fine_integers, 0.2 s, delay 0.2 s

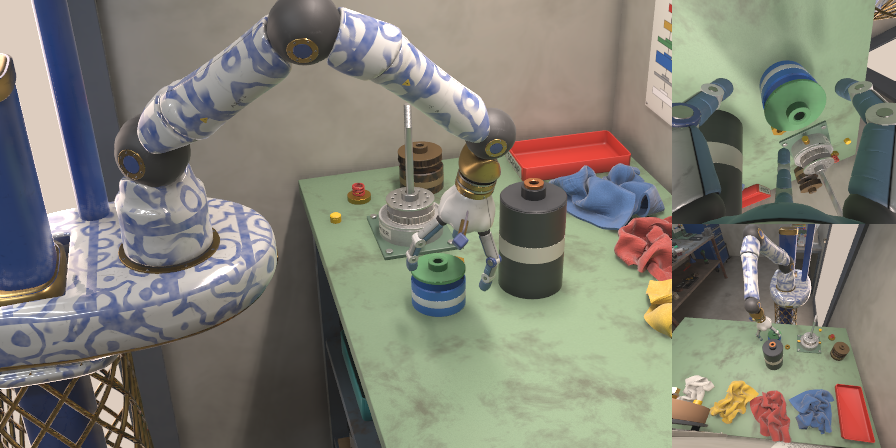R 502 -72 97, -16 24 -96, -56 78 28, 119, tips 0 -67 147, 58 34 146, -59 34 147. Base. Camera 115 -1351 926, 14 86 -49, 98 -19 -7
50176,-7183,9662,9215,-28874,-4225,11863,0,-6719,14687,5823,3361,14648,-5853,3365,14678,0,0,0

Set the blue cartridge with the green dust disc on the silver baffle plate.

50194,-7122,8283,9205,-28865,-4172,11857,0,-6655,14680,5814,3368,14663,-5830,3355,14694,-2,8,0
